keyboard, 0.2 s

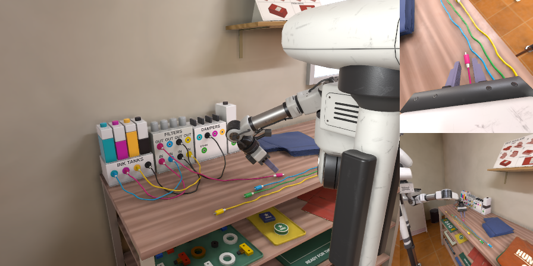R 261 487 1020, 67 74 9, 14 0 -99, 27. Base. Camera 532, -2 31 95, 100 6 0

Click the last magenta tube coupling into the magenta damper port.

> d11 f17 w1 e1
